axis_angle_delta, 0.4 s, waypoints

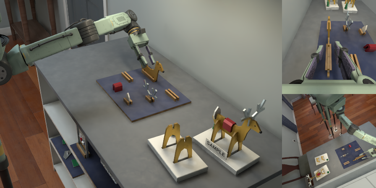R 844 -204 906, -23 -79 -57, -96 27 1, 32. Base. Camera -220 -1204 1677, 60 59 -55, 70 -71 1

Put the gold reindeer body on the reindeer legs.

position: -0.3 -1.1 -2.7; rotation: 0.03 -1.00 0.02 0.7; gripper: 2.4
base: 0.0 0.0 0.0
